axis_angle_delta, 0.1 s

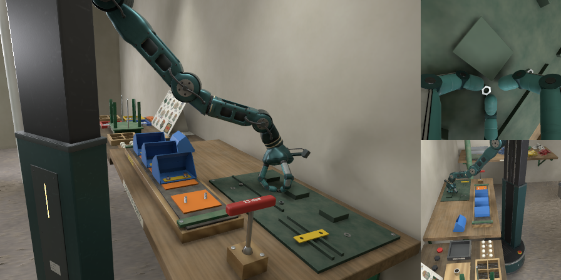R 280 -512 862, -35 -28 -89, -89 39 22, 24, tips 0 -20 136, 18 10 137, -17 10 136. Base. Camera -544 -682 1242, 85 45 -26, 48 -88 4

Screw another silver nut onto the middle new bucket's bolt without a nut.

position: 0.0 0.0 -0.2; rotation: 0.99 0.13 -0.04 0.1; gripper: 2.1; thumb: 0.0 0.3 0.1; index: -0.3 -0.1 0.0; middle: 0.2 -0.1 0.1
base: 0.0 0.0 0.0
